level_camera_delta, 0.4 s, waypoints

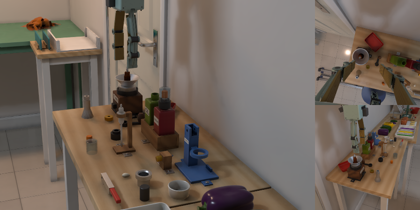R -101 421 1564, -1 100 -1, 44 0 -90, 100. Camera 629, 0 35 94, 100 -1 0

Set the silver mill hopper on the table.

R503536544501510498503
